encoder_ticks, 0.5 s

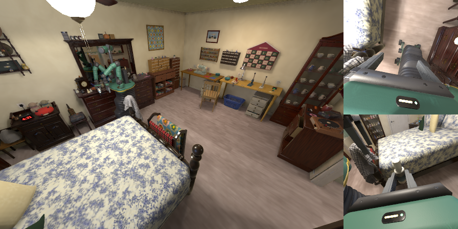R joints 16 30 8 137 84 60 14, 387 -9 290, 16 88 -44, 98 -18 1, 29. L joints -9 -15 -10 142 -3 52 1, 283 206 336, 0 0 -100, 0 -100 0, 110. Torso joints 778. Base. Camera 750 2384 1204, -55 -60 -58, -74 68 1
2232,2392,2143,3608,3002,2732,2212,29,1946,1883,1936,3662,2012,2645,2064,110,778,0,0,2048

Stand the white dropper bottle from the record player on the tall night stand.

2231,2395,2143,3605,3001,2732,2214,23,1945,1887,1935,3660,2013,2645,2062,110,778,69,-2,2049
